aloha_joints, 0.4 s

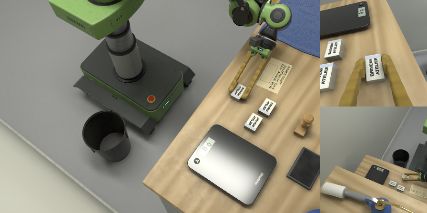R joints -4 42 143 126 -93 93, 757 -150 23, 0 -81 -59, -100 -1 1, 31. Torso joints 239. Camera 946 -671 966, -35 31 -88, 80 59 -11
[-0.078, 0.740, 2.501, 2.205, -1.621, 1.621, 0.32, 0.239]

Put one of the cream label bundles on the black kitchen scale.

[-0.062, 0.681, 2.433, 2.205, -1.608, 1.613, 0.00, 0.239]
